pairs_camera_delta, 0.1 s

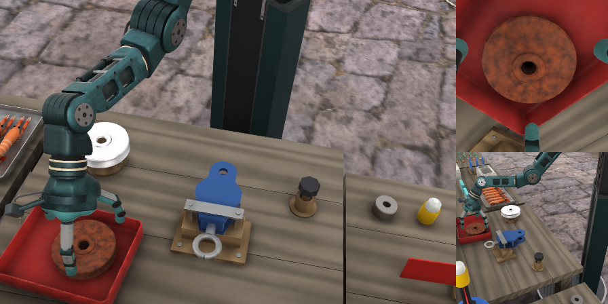R -274 149 868, -8 69 72, 0 -72 70, 134, tips 0 -77 153, 65 37 152, -65 37 152. Base. Camera 823, 6 -68 -73

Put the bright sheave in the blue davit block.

position x=+3 y=-44 z=-9 rotation rx=-2.0 ry=-5.5 rz=-1.9 grip=-2 thumb thumb_x=+0 thumb_y=+3 thumb_z=+0 index index_x=-1 index_y=+0 index_z=+0 middle middle_x=+1 middle_y=+0 middle_z=+0 | base forward=+0 left=+0 turn_left=+0.0
